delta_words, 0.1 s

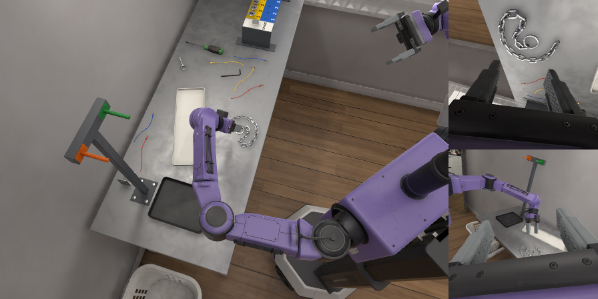R 440 688 642, -90 7 -43, -42 -40 82, 94. L -10 1031 576, 40 84 37, -85 20 48, 67. Base. Camera 1166, -3 91 42, 100 3 0

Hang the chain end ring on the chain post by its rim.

R right 0 L right 5 down 23 away 13 tipaway 2 cw 11 tipleft 6 B500500500
